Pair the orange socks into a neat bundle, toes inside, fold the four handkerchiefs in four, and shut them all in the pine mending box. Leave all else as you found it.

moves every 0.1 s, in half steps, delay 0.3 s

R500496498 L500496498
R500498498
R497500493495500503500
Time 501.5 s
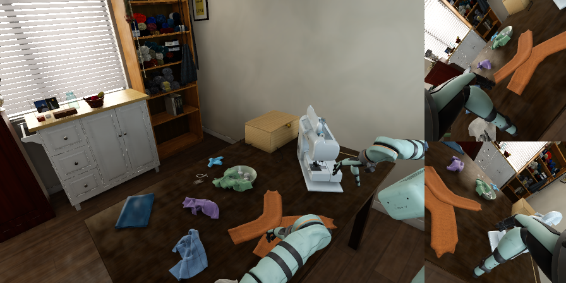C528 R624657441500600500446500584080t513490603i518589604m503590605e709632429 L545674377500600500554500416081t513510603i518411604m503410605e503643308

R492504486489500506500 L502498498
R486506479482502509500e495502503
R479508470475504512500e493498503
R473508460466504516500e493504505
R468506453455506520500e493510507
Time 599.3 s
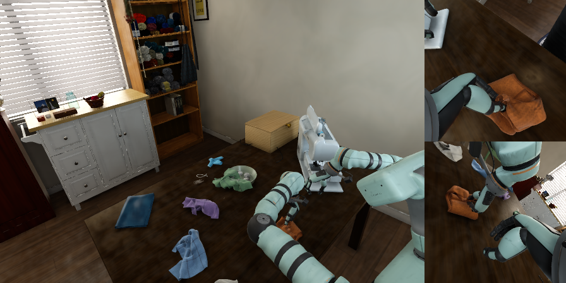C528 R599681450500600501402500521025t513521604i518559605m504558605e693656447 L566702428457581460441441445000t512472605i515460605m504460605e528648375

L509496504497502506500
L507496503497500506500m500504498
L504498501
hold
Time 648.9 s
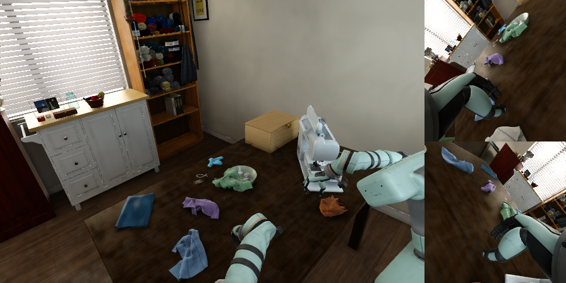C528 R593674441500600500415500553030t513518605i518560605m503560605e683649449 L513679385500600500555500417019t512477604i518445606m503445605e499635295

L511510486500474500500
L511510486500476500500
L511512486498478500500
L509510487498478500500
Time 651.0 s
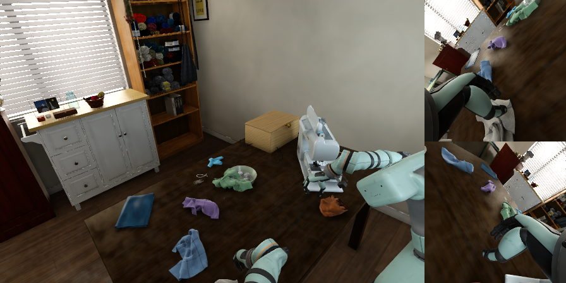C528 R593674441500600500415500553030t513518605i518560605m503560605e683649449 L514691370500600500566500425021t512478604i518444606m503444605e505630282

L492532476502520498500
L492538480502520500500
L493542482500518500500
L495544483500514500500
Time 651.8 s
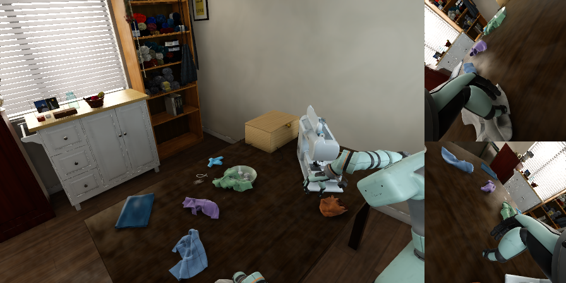C528 R593674441500600500415500553030t513518605i518560605m503560605e683649449 L510707361500600500537500407021t512478604i518444606m503443605e512619279

hold
hold
L502498498
L502500498
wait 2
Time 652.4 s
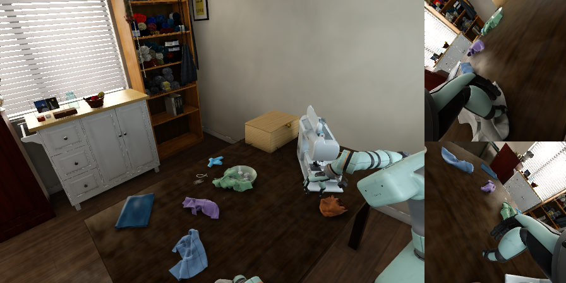C528 R593674441500600500415500553030t513518605i518560605m503560605e683649449 L510709360500600500535500406021t512478604i518444606m503444605e512620279

hold
L500498498
L500500498
hold
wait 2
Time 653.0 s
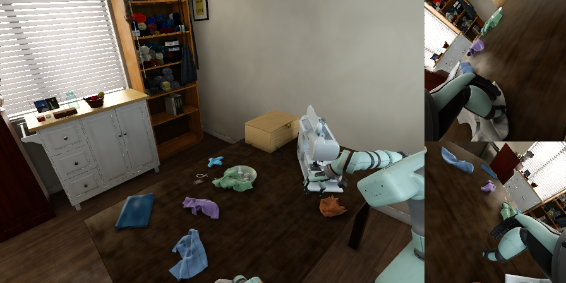C528 R593674441500600500415500553030t513518605i518560605m503560605e683649449 L510709360500600500535500406021t512478604i518444606m503444605e511621279

hold
L503498496
L503500496
L502500498
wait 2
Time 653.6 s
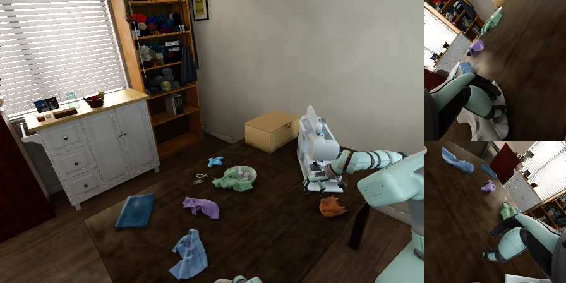C528 R593674441500600500415500553030t513518605i518560605m503560605e683649449 L510709360500600500535500406021t512478604i518444606m503443605e511621279

L502498498
hold
hold
hold
hold
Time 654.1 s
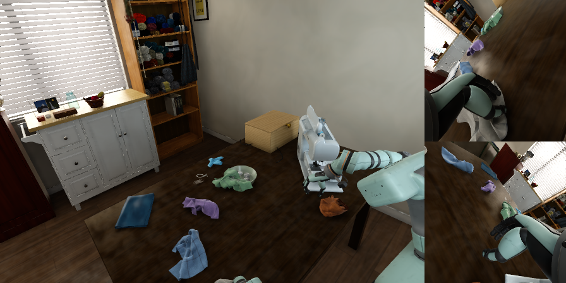C528 R593674441500600500415500553030t513518605i518560605m503560605e683649449 L510710360500600500535500406021t512478604i518444606m503444605e511621279

L500500498
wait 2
L503498496
L503500496
hold
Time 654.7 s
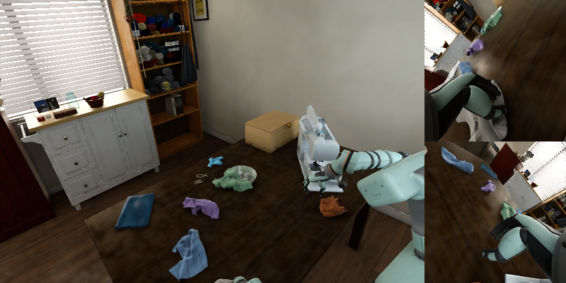C528 R593674441500600500415500553030t513518605i518560605m503560605e683649449 L510710360500600500535500406021t512478604i518444606m503444605e511622279

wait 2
L502498498
L502500498
hold
Li500499500
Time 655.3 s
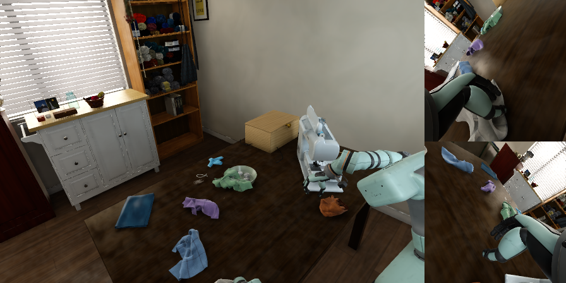C528 R593674441500600500415500553030t513518605i518560605m503560605e683649449 L510711360500600500535500406021t512478604i518444606m503443605e510622279

L502500498
hold
Li499499500
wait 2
Lt500497500i500504500m500503500
L500500500t500495500m500504500
Li501505500m500504500
L502500500t500496500i500505500m500504500
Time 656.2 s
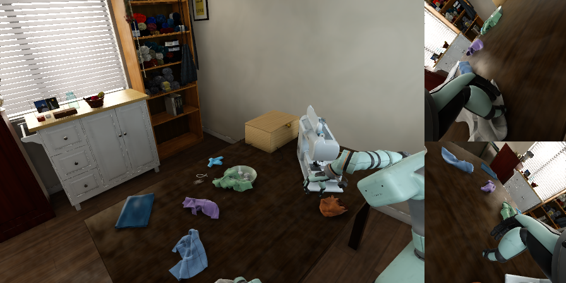C528 R593674441500600500415500553030t513518605i518560605m503560605e683649449 L510711360500600500535501406021t512478604i517444605m503444605e510623279

L502500500t500496500i500505500m500504500
L500502500t500496500i500505500m500504500
L500502502t500496500i500505500m500504500
Lt500496500i500505500m500504500
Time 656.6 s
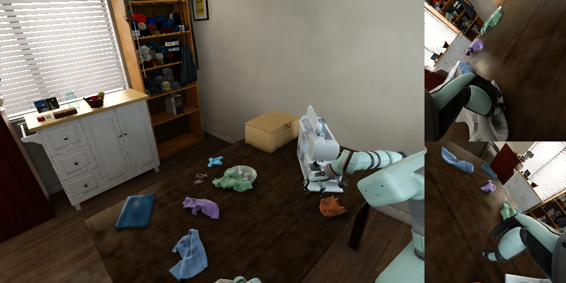C528 R594674441500600500415500553030t513518605i518560605m503560605e683649449 L510711361500600501535501407011t513473604i518450605m503449605e510623279

L500500500t500496500i500505500m500504500
L500500500t500496500i500506499m500504500
L500502500t500496500i500506498m500504500
Lt500494500m500505500
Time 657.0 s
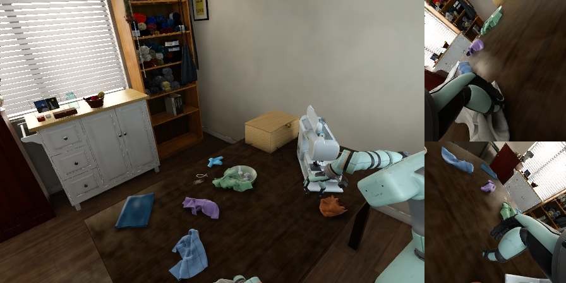C528 R594674441500600500415500553030t513518605i518560605m503560605e683649449 L510711362500600501535501406001t512468604i518455606m503454605e509624280

Lt500498499m500505500
L500502498m500506500
L500502498t501490497m500502499
Lt502483495i499505499m501503498
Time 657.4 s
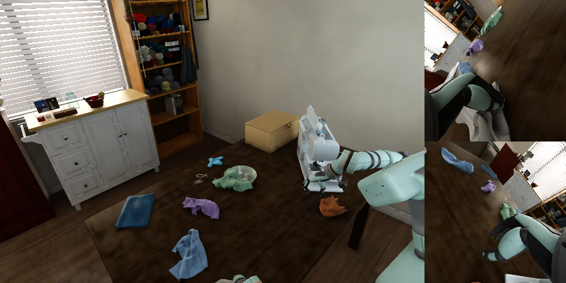C528 R594674441500600500415500553030t513518605i518560605m503560605e683649449 L509711362500600500535500406000t512468606i518460605m503457606e509624280

Lt502477492i499508497m501504497
Li499509496
hold
Lt502480492i498510495m500506497
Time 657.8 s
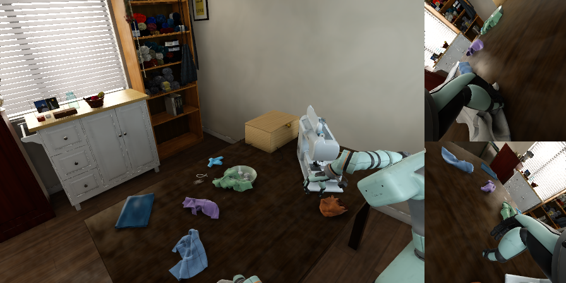C528 R594674441500600500415500553030t513518605i518560605m503560605e683649449 L509711362500600500535500406000t513466605i518460605m503459605e509624280

Li497509496
L500492500
L499476504m501506497
L498460508
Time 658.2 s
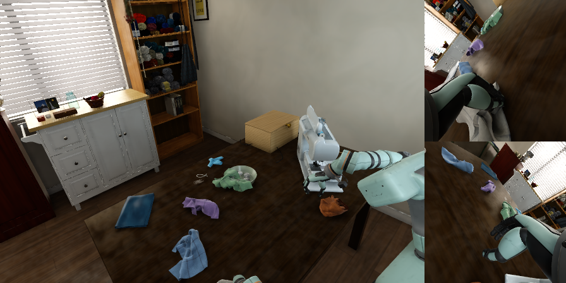C528 R594674441500600500415500553030t513518605i518560605m503560605e683649449 L509711362500600500535500406000t513464605i521462604m503458605e509624280

L498450510t502482493
L498446512
L497444514
L499442516
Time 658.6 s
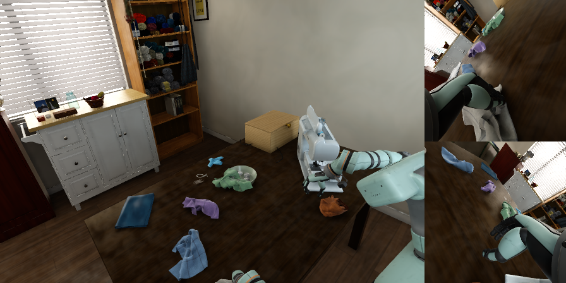C528 R593674441500600500415500553030t513518605i518560605m503560605e683649449 L509705364500600500535500407000t513463605i519459605m504458605e511621280

L499440518
L496436520m500507497
L498434522502502500500
L497434524504500501500e494508499
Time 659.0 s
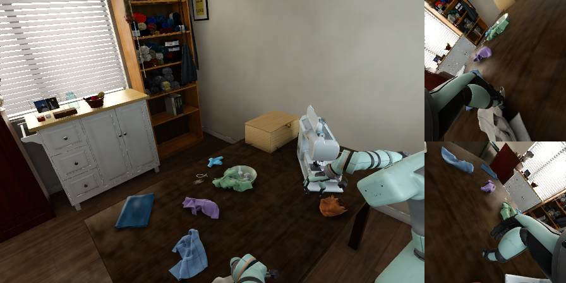C528 R593674441500600500415500553030t513518605i518560605m503560605e683649449 L508693367500600500536500407000t513463605i519459605m504458605e515615279

L497432528506500501500t502481493i497511495
L498430530
L500428533504500501500
L500428533506500501500t502485494m502507497
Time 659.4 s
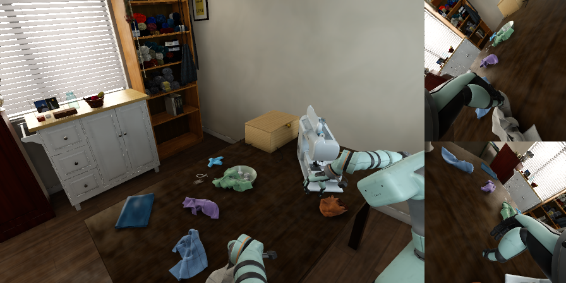C528 R594674441500600500415500553030t513518605i518560605m503560605e683649449 L507679373499600502535502406000t512463605i519459605m502459605e517613279

L500430533t502486494
L504432533504500503500
L509434536506500503500
L511436539507500503500
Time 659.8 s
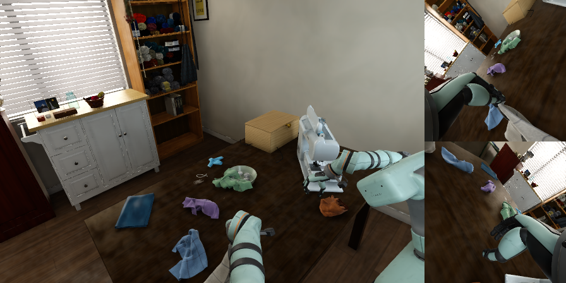C528 R593674441500600500415500553030t513518605i518560605m503560605e683649449 L506664381499600505535505406000t513457604i521462604m504460605e513616282

L513440537508502502500
L515444538508502502500
L519446538507502503500e512478535
L525448539509502504500e501490535
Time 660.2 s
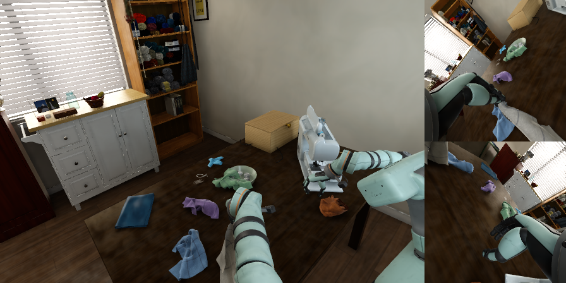C528 R594674441500600500415500553030t513518605i518560605m503560605e683649449 L508650390497600508535509407000t514457604i521462604m505460606e518607289

L527450540510502502500e501492537
L529452540508502502500e503492539
L531456541507502503500e502494541
L533460541507502503500e504494542
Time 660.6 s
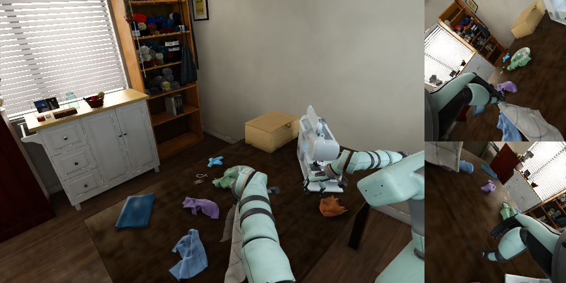C528 R593674441500600500415500553030t513518605i518560605m503560605e683649449 L512638399495599514533514407000t514457604i521462604m505460606e521602296

L533462539508502502500e504496542
L536464537508502502500e502498541
L534468537508502502500e502500543
L532470535506502501500e506498542
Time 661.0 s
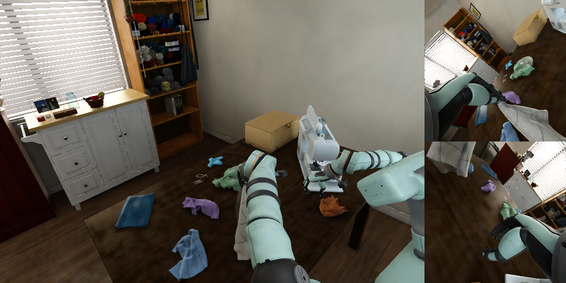C528 R593674441500600500415500553030t513518605i518560605m503560605e683649449 L519629409494598518532519407000t514457604i521462604m505460606e522600304

L532474533506502503500e502506543
L527478528506502501500e488518542
L514486513e486518528
L504494501
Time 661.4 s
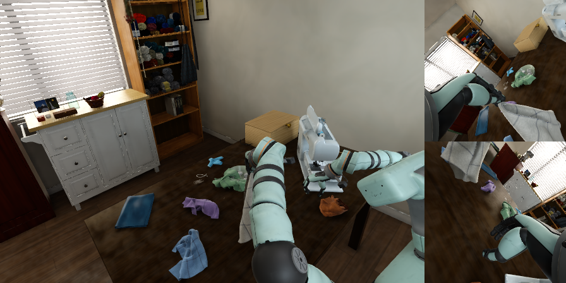C528 R594674441500600500415500553030t513518605i518560605m503560605e683649449 L527623417493597522530524408000t514457604i521462604m505460606e523599312

hold
hold
hold
hold
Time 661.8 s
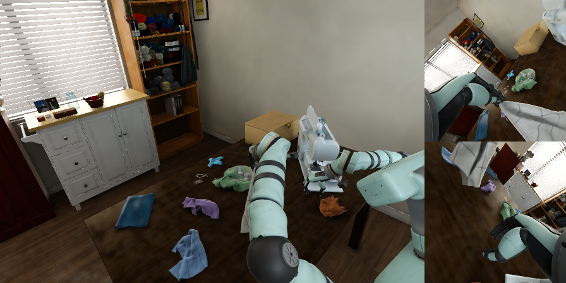C528 R593674441500600500415500553030t513518605i518560605m503560605e683649449 L529621420493597524529525408000t514456603i522461604m505461605e522602318

hold
hold
hold
hold
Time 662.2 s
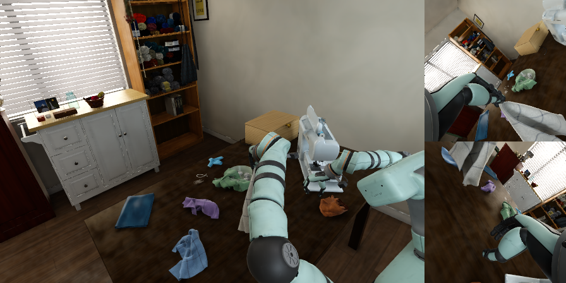C528 R594674441500600500415500553030t513518605i518560605m503560605e683649449 L529621420493597524529525408000t514456603i522461604m505461605e522602317

hold
hold
hold
hold
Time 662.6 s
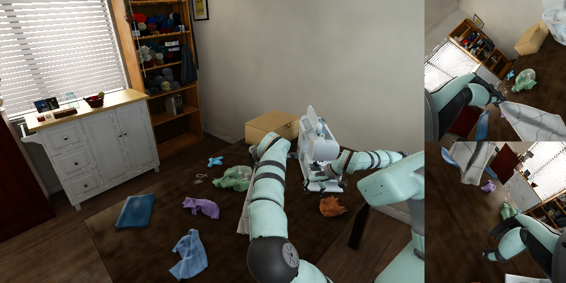C528 R594674441500600500415500553030t513518605i518560605m503560605e683649449 L529621420493597524529525408000t514456603i522461604m505461605e522602317

hold
hold
hold
hold
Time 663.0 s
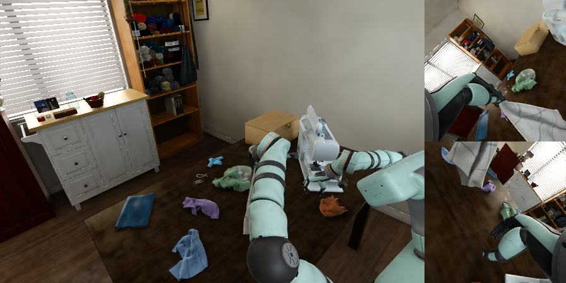C528 R594674441500600500415500553030t513518605i518560605m503560605e683649449 L529621420493597524529525408000t514456603i522461604m505461605e522602317

hold
hold
hold
hold
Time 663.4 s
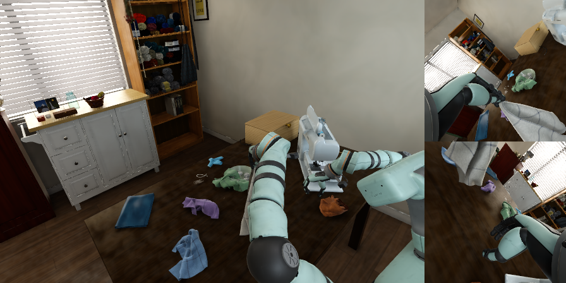C528 R594674441500600500415500553030t513518605i518560605m503560605e683649449 L529621420493597524529525408000t514456603i522461604m505461605e522602317

hold
hold
hold
hold
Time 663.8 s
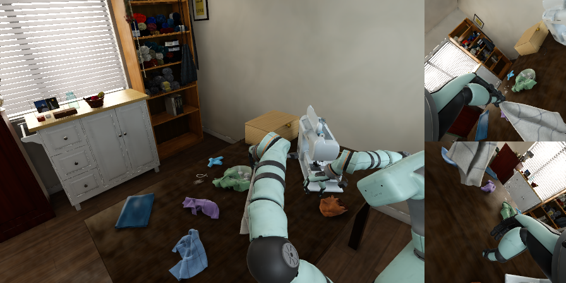C528 R594674441500600500415500553030t513518605i518560605m503560605e683649449 L529621420493597524529525408000t514456603i522461604m505461605e522602317

hold
hold
hold
hold
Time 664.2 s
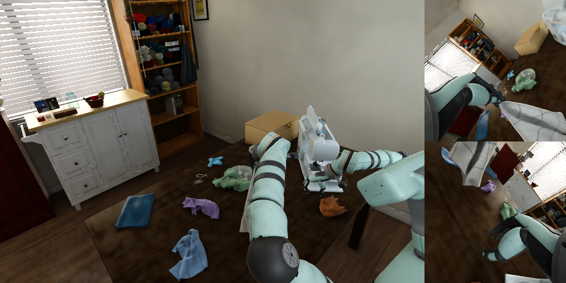C528 R594674441500600500415500553030t513518605i518560605m503560605e683649449 L529621420493597524529525408000t514456603i522461604m505461605e522602317

hold
hold
hold
hold
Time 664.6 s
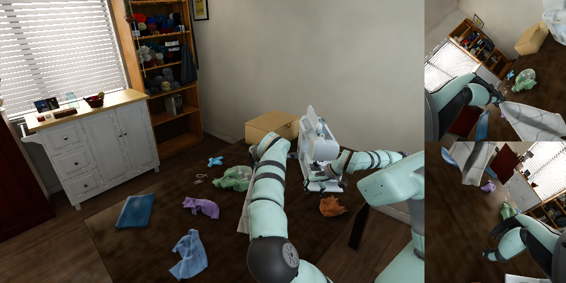C528 R594674441500600500415500553030t513518605i518560605m503560605e683649449 L529621420493597524529525408000t514456603i522461604m505461605e522602317

hold
hold
hold
hold
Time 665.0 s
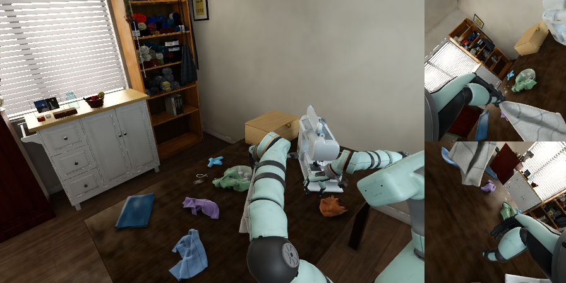C528 R594674441500600500415500553030t513518605i518560605m503560605e683649449 L529621420493597524529525408000t514456603i522461604m505461605e522602317

hold
hold
hold
hold
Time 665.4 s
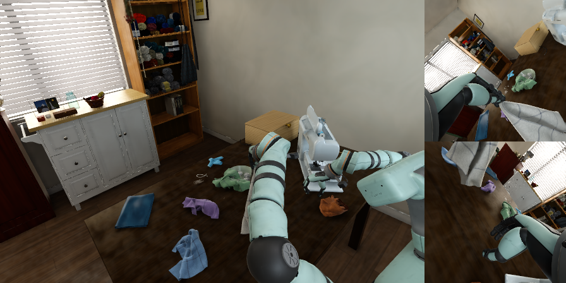C528 R594674441500600500415500553030t513518605i518560605m503560605e683649449 L529621420493597524529525408000t514456603i522461604m505461605e522602317

hold
hold
hold
hold
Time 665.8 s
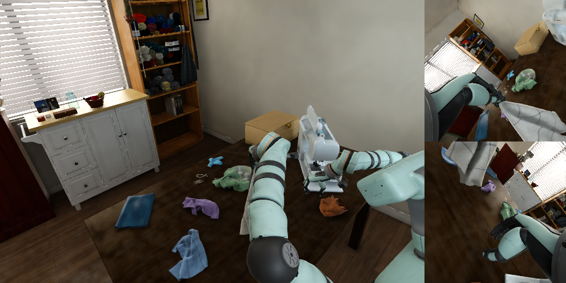C528 R594674441500600500415500553030t513518605i518560605m503560605e683649449 L529621420493597524529525408000t514456603i522461604m505461605e522602317

hold
hold
hold
hold
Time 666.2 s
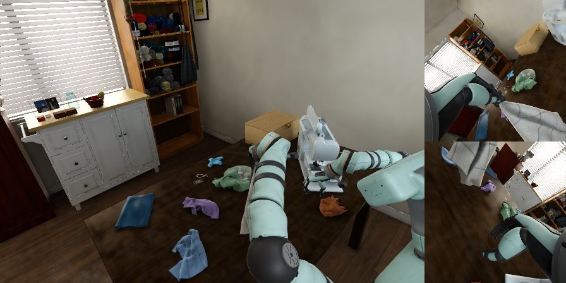C528 R594674441500600500415500553030t513518605i518560605m503560605e683649449 L529621420493597524529525408000t514456603i522461604m505461605e522602317

hold
hold
hold
hold
